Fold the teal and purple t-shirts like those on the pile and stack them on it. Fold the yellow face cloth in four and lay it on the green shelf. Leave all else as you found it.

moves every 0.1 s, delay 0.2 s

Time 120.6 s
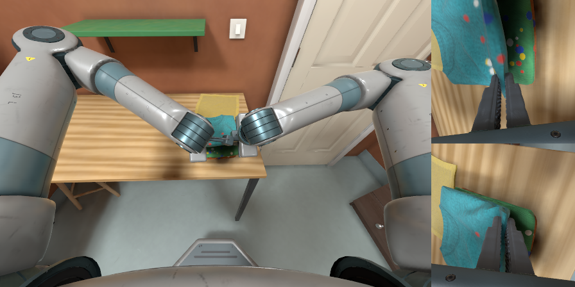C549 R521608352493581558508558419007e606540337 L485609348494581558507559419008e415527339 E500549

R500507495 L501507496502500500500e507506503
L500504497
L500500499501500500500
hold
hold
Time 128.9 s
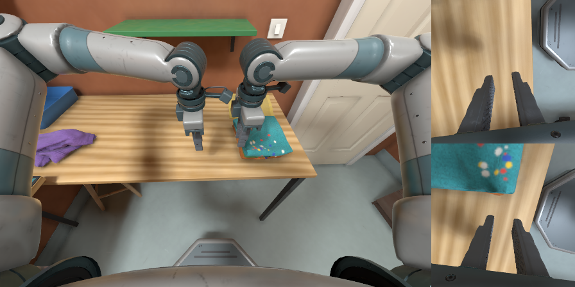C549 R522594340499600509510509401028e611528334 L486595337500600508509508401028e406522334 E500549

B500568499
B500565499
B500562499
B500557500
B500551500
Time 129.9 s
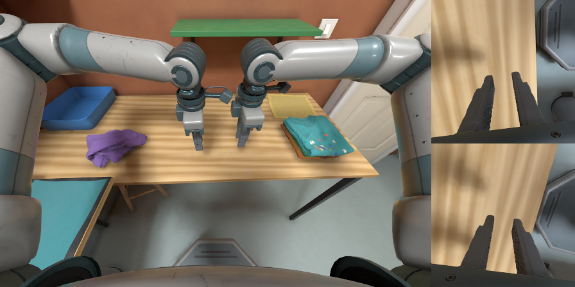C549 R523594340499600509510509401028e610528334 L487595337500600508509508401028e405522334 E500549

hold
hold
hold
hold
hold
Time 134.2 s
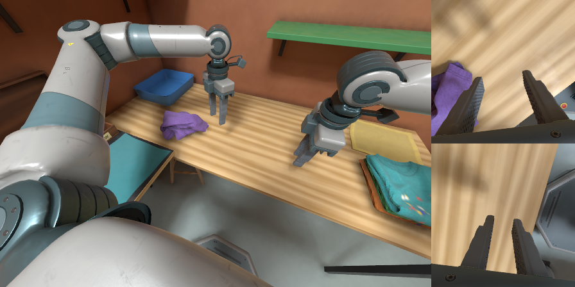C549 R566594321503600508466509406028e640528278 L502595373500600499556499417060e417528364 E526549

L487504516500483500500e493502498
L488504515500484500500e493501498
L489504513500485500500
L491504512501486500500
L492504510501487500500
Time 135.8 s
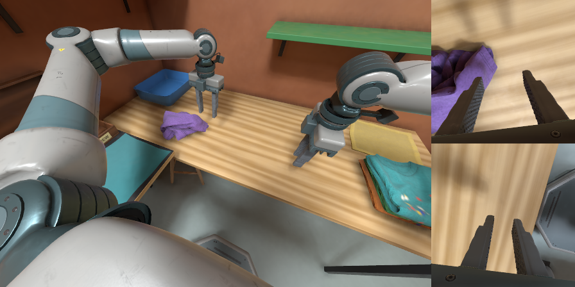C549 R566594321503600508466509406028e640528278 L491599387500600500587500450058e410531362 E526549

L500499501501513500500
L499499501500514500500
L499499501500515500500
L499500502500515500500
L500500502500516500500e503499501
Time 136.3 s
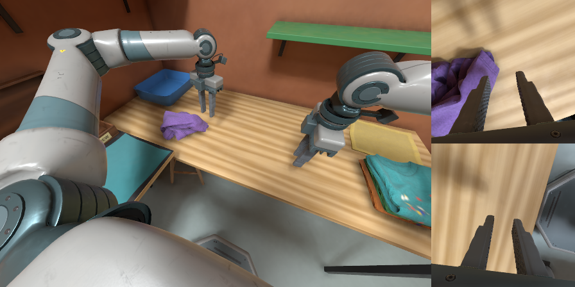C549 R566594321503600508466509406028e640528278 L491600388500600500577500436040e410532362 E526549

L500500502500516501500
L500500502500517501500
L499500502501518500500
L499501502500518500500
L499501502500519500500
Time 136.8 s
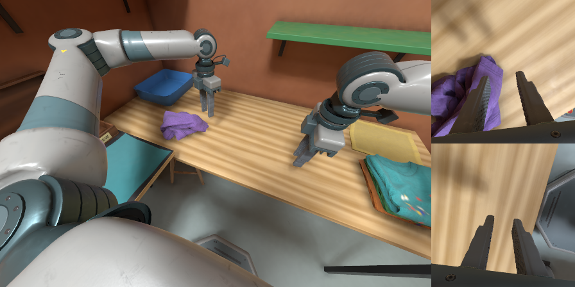C549 R566594321503600508466509406028e640528278 L491600389500600500559500419040e411532362 E526549

L499501503500519500500
L500500503500519500500
L500500503501520500500
L500501502501520500500
L499501503500520500500
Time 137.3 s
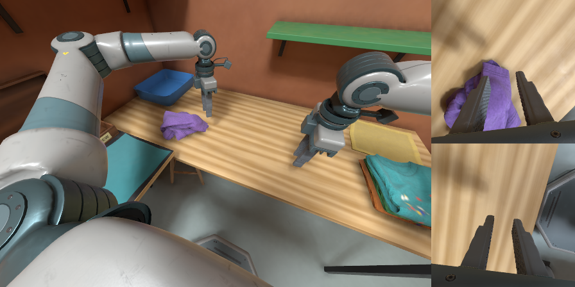C549 R566594321503600508466509406028e640528278 L490601391500600500531500405040e410534362 E526549

L499501503500520500500e503500501
L499501503500521500500
L500501503501521500500
L499501503500521500500
L499502503500521500500
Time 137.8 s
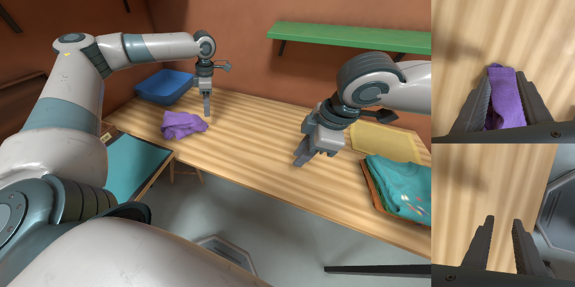C549 R566594321503600508466509406028e640528278 L490602392500600500503500400040e411534362 E526549

L499502503500522500500
L500502503500522500500
L500501503501522500500
L500501503501521500500
L499502502500521500500
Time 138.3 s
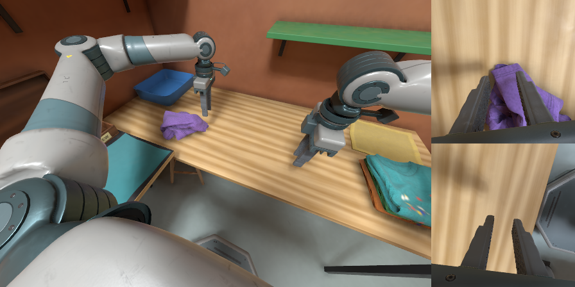C549 R566594321503600508466509406028e640528278 L490603394500600500470500405040e411536363 E526549

L499502503500521500500e502502501
L499503503500521500500
L500502503500521500500
L500502502500521500500
L500502503500521500500
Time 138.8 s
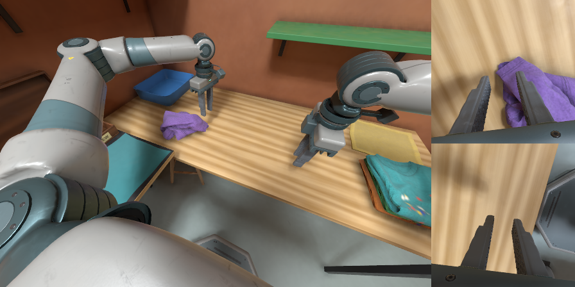C549 R566594321503600508466509406028e640528278 L489604396500600500441500419040e411537363 E526549

L499503503501520500500
L499503503501520500500
L499503502500520500500e502502501
L500503502500520500500
L500503502500519500500
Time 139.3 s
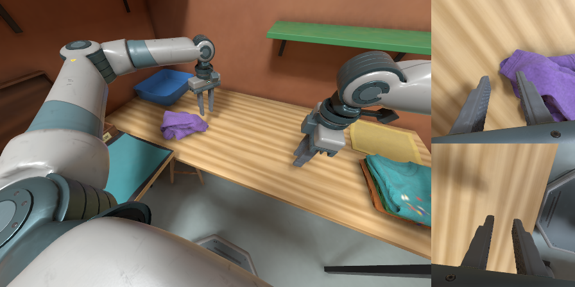C549 R566594321503600508466509406028e640528278 L489606398500600500419500442040e411538363 E526549

L500503502500518500500
L500503502500518500500
L500503503500518500500
L500502503501517500500
L499502502501516500500
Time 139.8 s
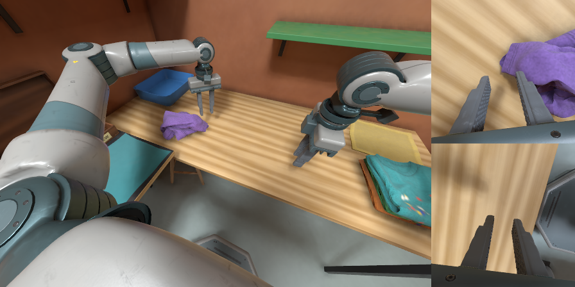C549 R566594321503600508466509406028e640528278 L489608399500600500405500468040e411540363 E526549

L499502502500516500500e503500501
L499503502500515501500
L500503502500515501500
L500502501500514500500
L500502501500513500500
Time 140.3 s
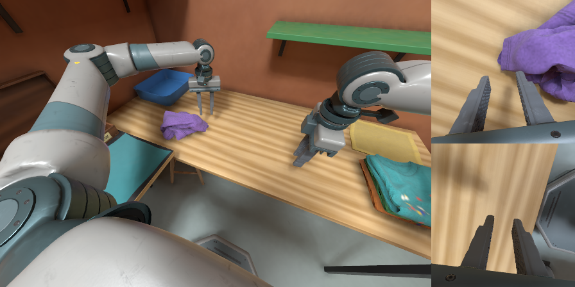C549 R566594321503600508466509406028e640528278 L489609401500600500400500494040e412540364 E526549

L500502501500512500500
L500502501500510500500
hold
hold
hold
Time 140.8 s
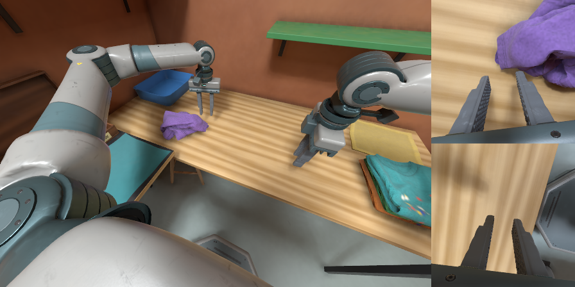C549 R566594321503600508466509406028e640528278 L489611402500600500401500512040e412541364 E526549

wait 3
L501498498
hold
hold
L497500496501500500490
L493503494
L490506492
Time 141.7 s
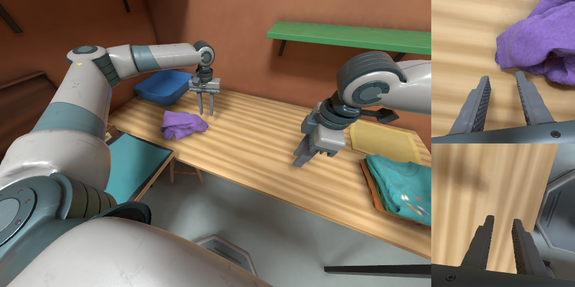C549 R566594321503600508466509406028e640528278 L489611402500600500401500514040e412541364 E526549

L490508492
L491509494
L493511495
L495512497
L497514498500499500500
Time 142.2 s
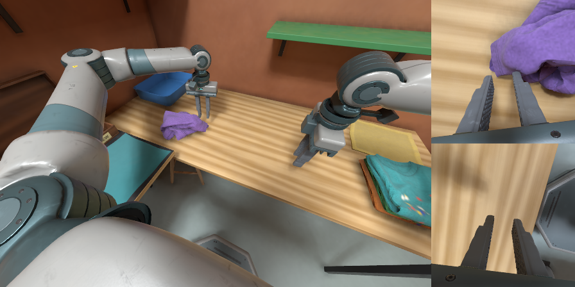C549 R566594321503600508466509406028e641528278 L485614399500600501401500514030e408543362 E526549

L498515498
L498515498
L499513499e502505501
L499512499e502504501
L500508499e502503501
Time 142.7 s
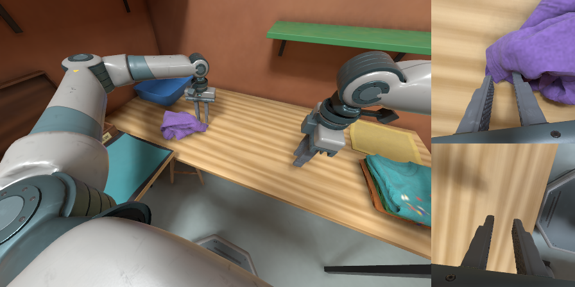C549 R566594321503600508466509406028e640528278 L484620399500600501401500513030e407546362 E526549

Le502502501
hold
hold
hold
hold
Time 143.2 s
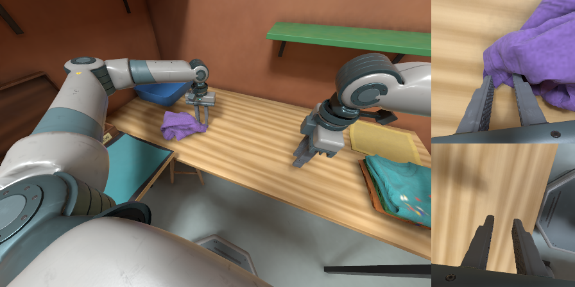C549 R566595321503600508466509406028e641529278 L483625399500600501401500513030e407548362 E526549

L500500499
L500501499
L500502499
L500502499
L500502499
L500502499
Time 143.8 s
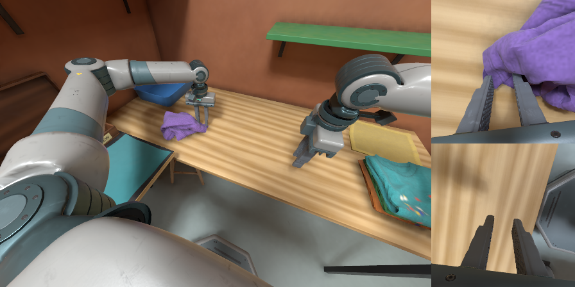C549 R566595321503600508466509406028e641529278 L483626399500600501401500513030e407548362 E526549

L501502499
L501502499
L501502499
L500502499
L500502499
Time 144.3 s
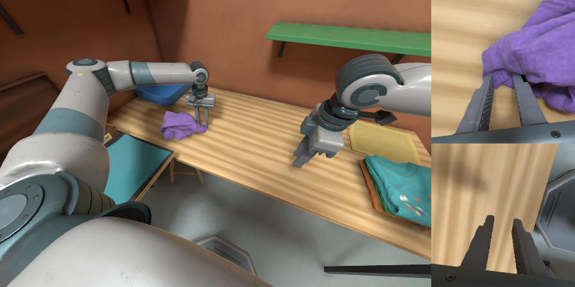C549 R566595321503600508466509406028e641529278 L483627399500600501401500513030e407549362 E526549

L500501499500500500496
L500501499
hold
hold
L501501499500500499496
hold
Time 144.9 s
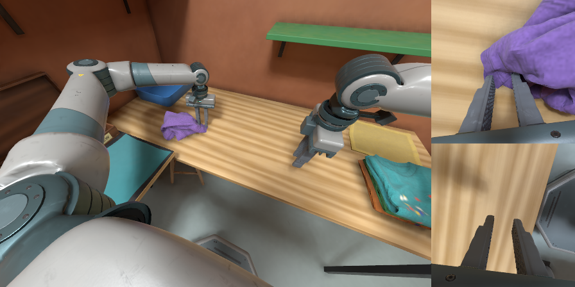C549 R566595321503600508466509406028e641529278 L483627399500600500401500513026e407549362 E526549

L500501499500500500495
hold
L500501499500500500496
hold
L501501498500500499493
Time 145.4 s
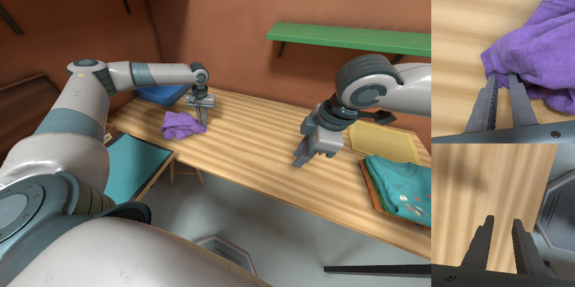C549 R566595321503600508466509406028e641529278 L483627399500600500401500513017e407549362 E526549

L501501498500500500493
hold
L500501499500500500495
hold
hold
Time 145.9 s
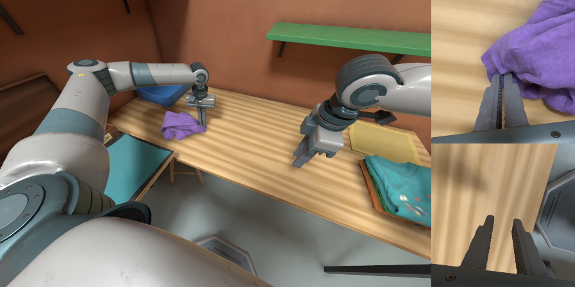C549 R566595321503600508466509406028e641529278 L483627399500600500401500513005e407549362 E526549

hold
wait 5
L500495499
L500489498
L500482498
L499478498500501500500
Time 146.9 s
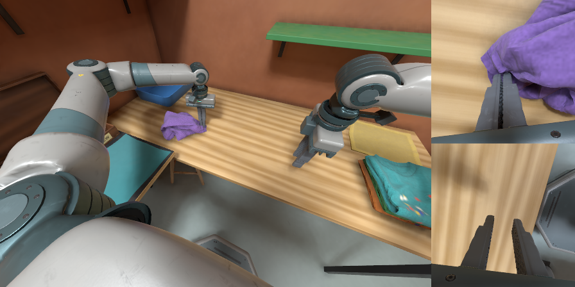C549 R566595321503600508466509406028e641529278 L483627399500600500401500513002e407549362 E526549

L499475498
L500473498
L500471498500499500500
L500471497500497500500
L500471497500496500500
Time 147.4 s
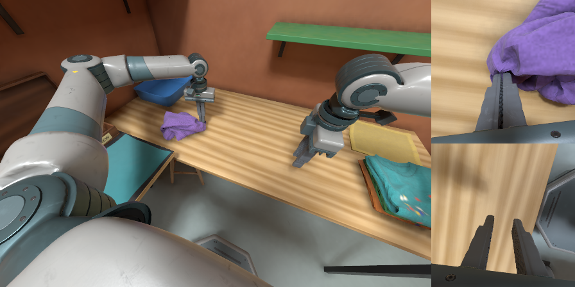C549 R566595321503600508466509406028e641529278 L483617398500600500401500514002e406545362 E526549

L500471496500495500500e503485500
L500471496500495500500
L500472496500495500500
L500474495500495500500
L500476495500495500500
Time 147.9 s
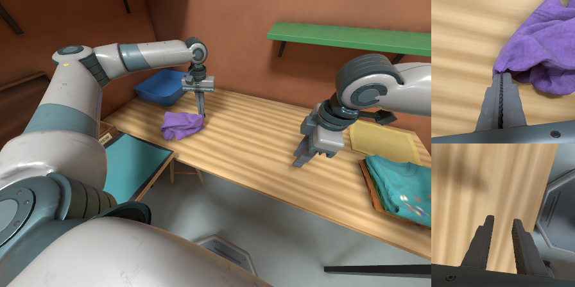C549 R566595321503600508466509406028e641529278 L483606397500600500400500508002e406540361 E526549

L501477496500495500500
L501480496
L501487497500498501500
hold
L500498499500499500500
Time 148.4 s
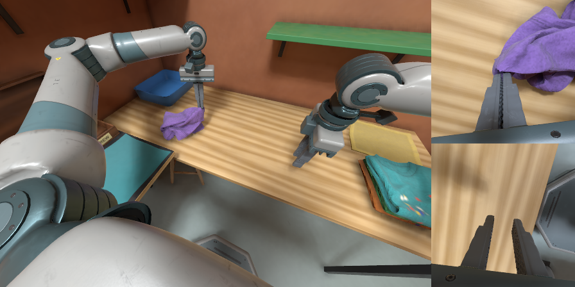C549 R566595321503600508466509406028e641529278 L483596396500600500400500501002e406536360 E526549

L500499499
hold
hold
hold
hold
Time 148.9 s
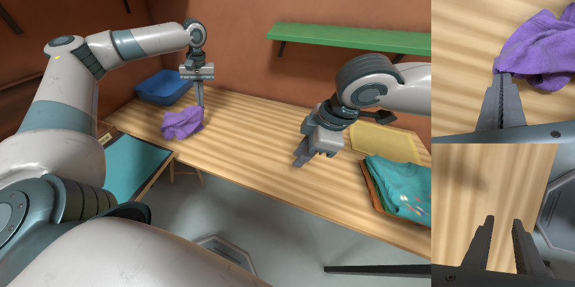C549 R566595321503600508466509406028e641529278 L483594396500600500400500500002e406535360 E526549

R501499498500500500532 L501497498
R506499496499500500500 L501491498500498500500
R511500494498500501500 L502484497500496500500
R516500492498500501500 L504477496500494500500
R518501491497500501500 L506474495500494500500
R519501491497500501500 L507472494500493500500
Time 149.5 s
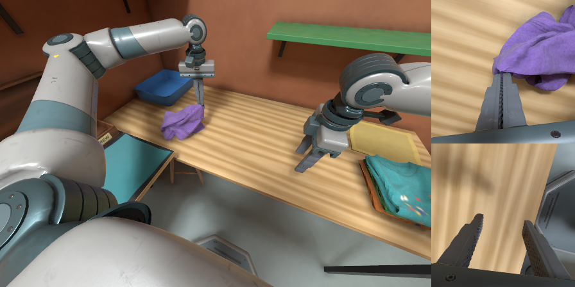C549 R568595320503600507466507406060e642529277 L483591396500600500400500497002e406534360 E526549

R519501491497500501500 L507472494500493500500e509485501
R519501492497499501500 L508473493500492500500e510484501
R518502492497499501500 L509472492500492500500
R518503493497500501500 L511473490500491500500
R517504493 L513473489500490500500
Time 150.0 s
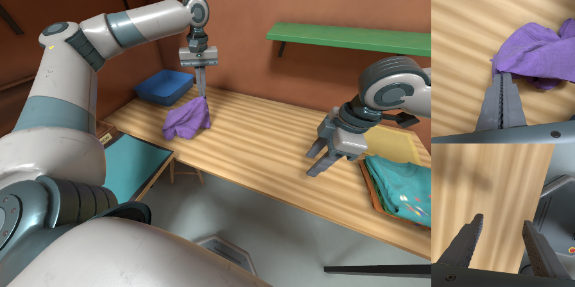C549 R577596317501600502466502406060e647531270 L486580394500600500401500486002e409529361 E526549

R516505495 L516474487500489500500
R516506496 L519474486500489500500
R515508497 L522474484500489500500
R515508498 L524475483500489500500
R515509499 L526476481500489500500e524481501
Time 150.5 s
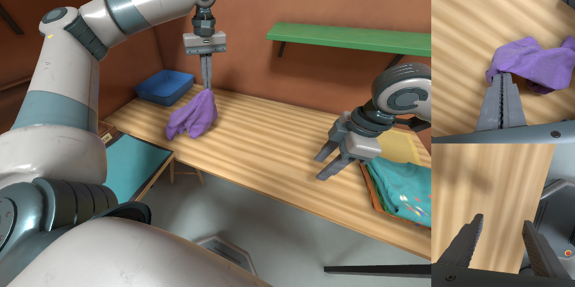C549 R584598315500600500466500406060e651534264 L493569389500600500404500471002e414523361 E526549

R514509500 L526478481500489500500e526481501
R514509499 L527479481500488500500e525481500
R514508499 L527480481499488500500
R514507499 L527481481499488500500
R514507499 L526483482500487500500
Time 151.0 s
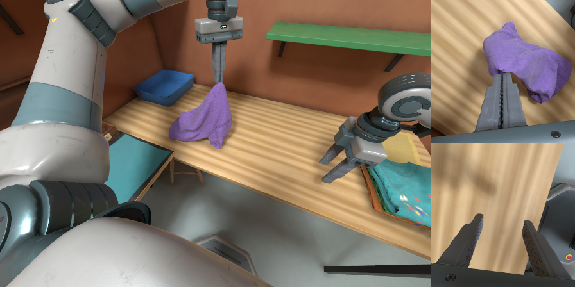C549 R590603315500600500466500406060e654538260 L504559382500600500411500455002e423514361 E526549

R513506499 L526484483500486499500
R513506499 L525485483500485499500
R512505499 L525486483500486499500
R512505500 L525488483500486500500e525485496
R511504500 L525489484500487500500
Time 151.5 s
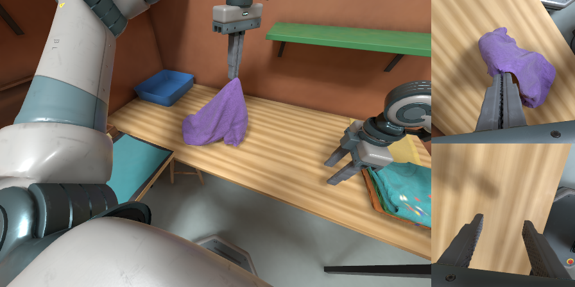C549 R596606315500600500466500406060e656540255 L516552374500600500422500438002e434508361 E526549

R510504500 L524489485500487500500
R509503499 L522490486500489500500
R509503499 L521491487500489500500
R508502500 L519493488500490499500
R507502500 L517494488500491499500
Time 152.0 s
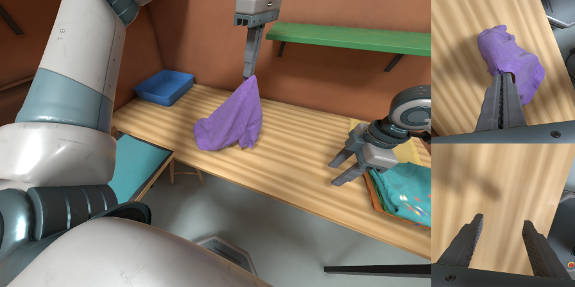C549 R601608316500600500466500406060e657542252 L527548368500600500435500424002e444502359 E526549

R504501500 L511496492500494499500
L505497496500497500500
hold
hold
hold
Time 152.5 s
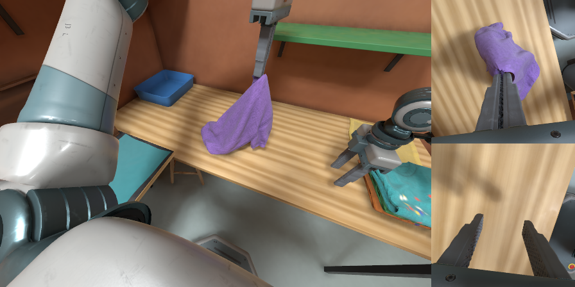C549 R603609316500600500466500406060e658543251 L533546365500600500443500418002e450499358 E526549

hold
hold
L498500499
hold
hold
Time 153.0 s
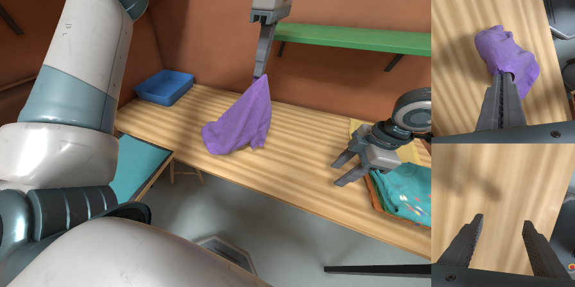C549 R603609316500600500466500406060e658543250 L533546365500600500443500418002e450499358 E526549

L498499500
hold
hold
hold
hold
hold
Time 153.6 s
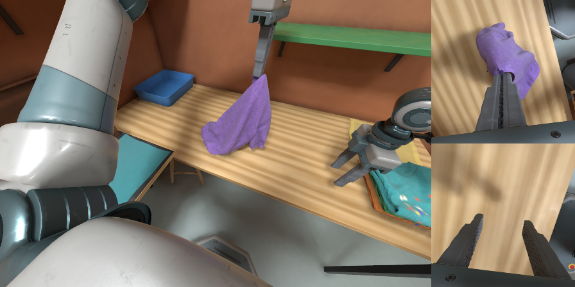C549 R603609316500600500466500406060e658543250 L532546365500600500443500418002e450499358 E526549

hold
hold
R498498499e499496502
R498495499e499493502 L499496499e501495499
R499490500e499490502 L499491499e502490499
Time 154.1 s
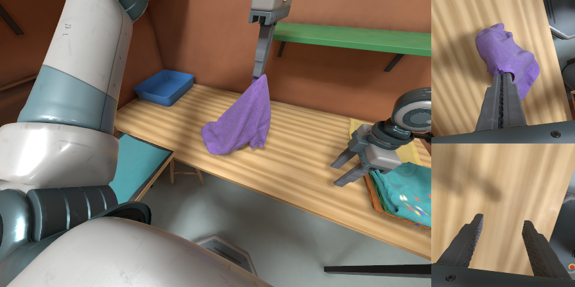C549 R603609316500600500466500406060e658543250 L532546365500600500443500418002e450499358 E526549

R499485500e499486502 L499484499e502485499
R499479499e499481502 L499479499e502481500
R499474499e499477502 L499474499e502478500
R499469499e499475501 L499470499e503475500
R499469499e499474502 L499469499e503475500
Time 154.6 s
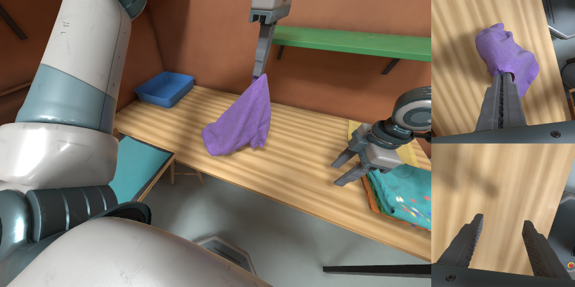C549 R603608316500600500466500406060e658540250 L532546365500600500443500418002e449497358 E526549

R499472499e499475502 L499471499e503475500
R499475499e499476502 L499474499e502477501
R499475500e499476502 L499474499e502476501
R499473500e499475502 L498474499e502476501
R499474499e499476502 L498474499e502476501
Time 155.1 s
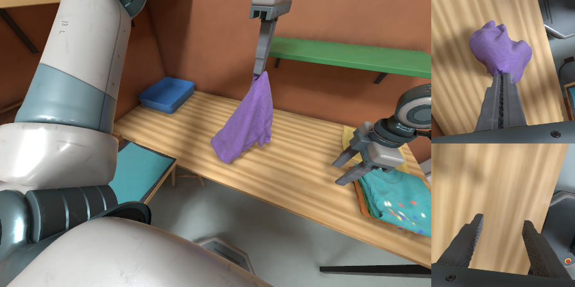C549 R603607316500600500466500406060e658541250 L532545365500600500443500418002e450498357 E526549

R499473499e500476502 L498474499e502476501
R499473499e500475502 L499472499e502475501
R499472499e499474502 L499472499e503474501
R499473499e499474502 L499473499e502475501
R499473499e499474502 L499473499e502475501
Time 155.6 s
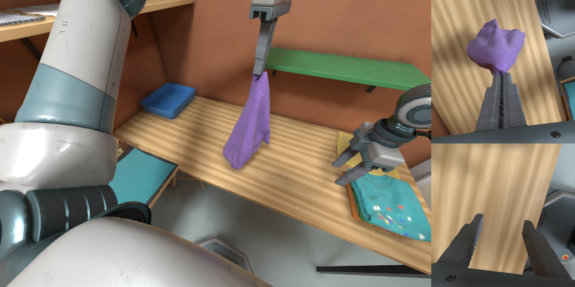C549 R603607316500600500466500406060e658541250 L532545365500600500443500418002e450498357 E526549

R499472499e499474502 L499473499e502475501
R499472499e499474502 L499472499e502475501
R499472499e499474502 L498472499e502475501
R499472499e499474502 L498472499e502475500
R499474500e499476502 L498474499e502476500
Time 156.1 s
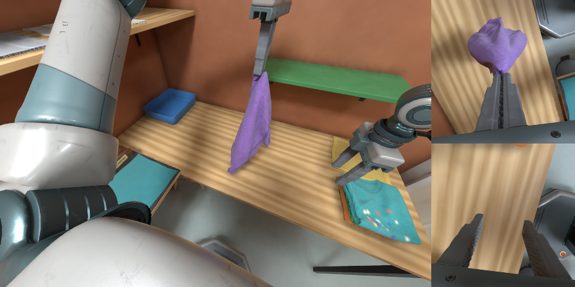C549 R603607316500600500466500406060e658541250 L532545365500600500443500418002e450498357 E526549

R499476500e499477502 L499476499e503478501
R499476499e499478502 L499475499e503478501
R499476499e499477502 L499475499e503478501
R499476499e499478502 L499475499e502477501
R499475499e499477502 L499475498e502477501
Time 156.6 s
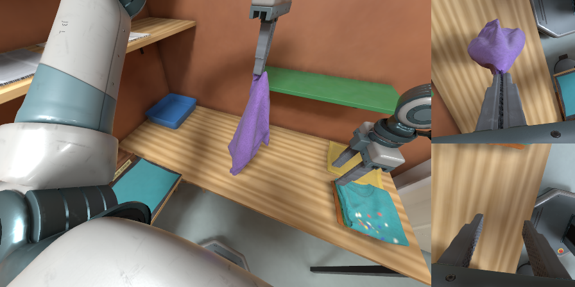C549 R603607316500600500466500406060e658541250 L532545365500600500443500418002e450498357 E526549

R499476499e499477502 L498477499e502477502
R499480499e500479502 L498481499e501479502
R498486499e499485502 L498486499e501485502
L499492499
hold
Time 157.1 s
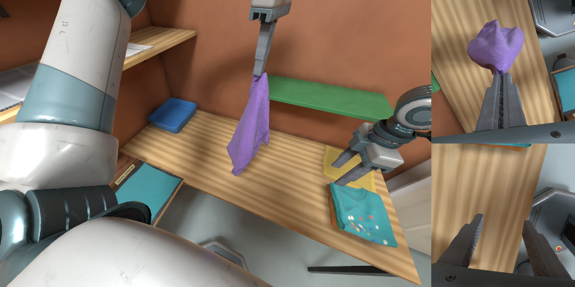C549 R603608316500600500466500406060e658541250 L532546365500600500443500418002e449498358 E526549

hold
hold
hold
R499498499
hold
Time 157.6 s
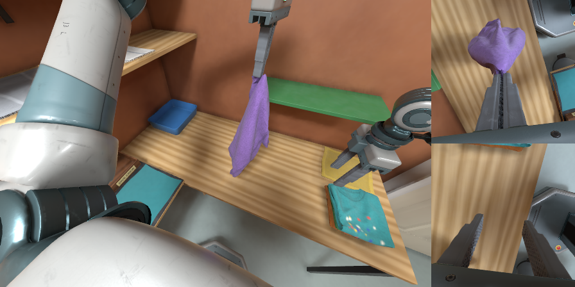C549 R603609316500600500466500406060e658542250 L532546365500600500443500418002e449498358 E526549

hold
hold
hold
E487498
E463494
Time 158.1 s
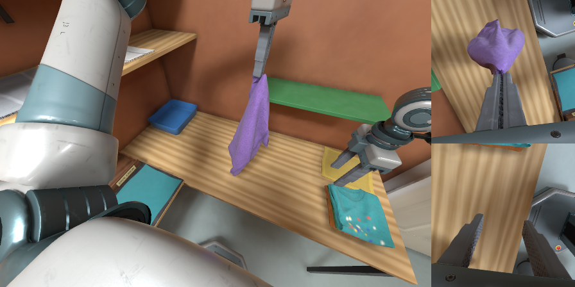C549 R603609316500600500466500406060e658542250 L532546365500600500443500418002e449498358 E526549

E439490
E433488
E449491
hold
hold
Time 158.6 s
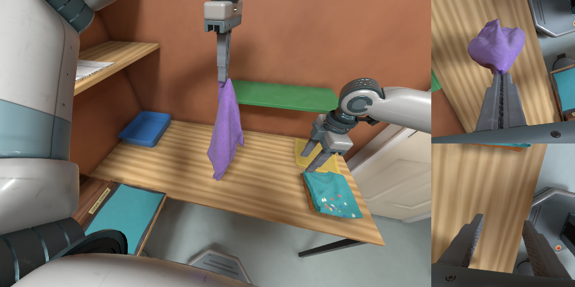C546 R579610338500600500491500400060e649542289 L498547368500600500466500406002e420499339 E511546

hold
hold
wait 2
R497501499500500502500 L499498498500496500500
R495503498501501504500 L499497498500493500500
R494505498501502506500 L500496498500490500500
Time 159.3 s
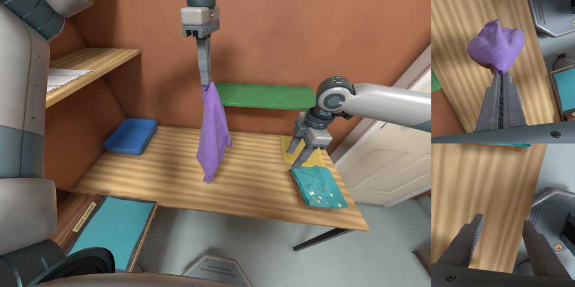C546 R575610341500600500495500400060e646542295 L493547367500600500470500405002e416499336 E509546

R493505497501503506500 L500495498500489500500
R492506498501503507500 L500495498500488500500
R492506498502503507500 L500495498500487500500
R491507498502503508500 L500496498500487500500
R491508497502503508500 L500495498500486500500
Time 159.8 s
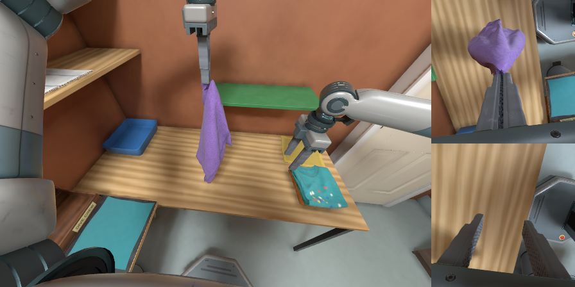C546 R572612341491600501492501400060e648545292 L493546367500600500485500401002e416498335 E509546

R491508497501504508500 L500495498500486500500
R490508498502504508500 L500495498500485500500e503493497
R490508498502504509500 L500495497500485500500
R489508498502504509500 L500494497501484500500
R489509497502503510500 L500495497500484500500
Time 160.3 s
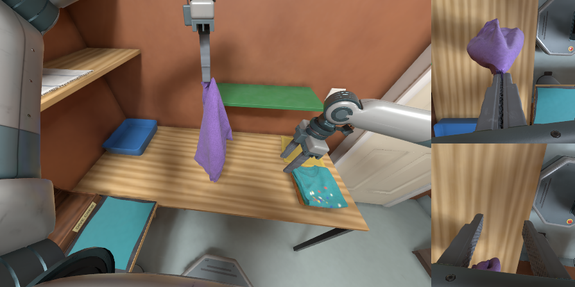C546 R568617340478597505486502401060e652551287 L494544367500600500509500400002e417495334 E509546

R489508497502504510500 L500495498500483500500
R489509497502504510500 L500495498500483500500
R489509498502504510500 L500494498500483500500
R488509498502504510500 L500495498500483500500
R488508498502504510500 L500495498500482499500e503493496
